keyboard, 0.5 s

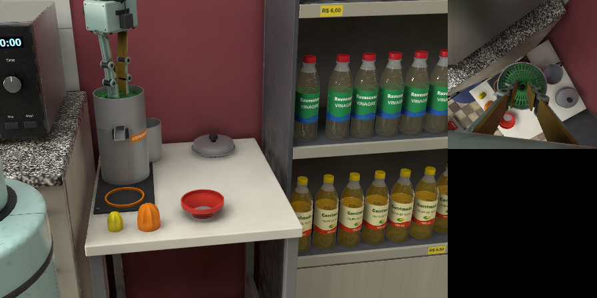R -298 427 1427, 0 100 0, 53 0 85, 27. Camera 703, 0 40 92, 100 1 0

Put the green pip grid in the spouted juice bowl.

> f42 x27
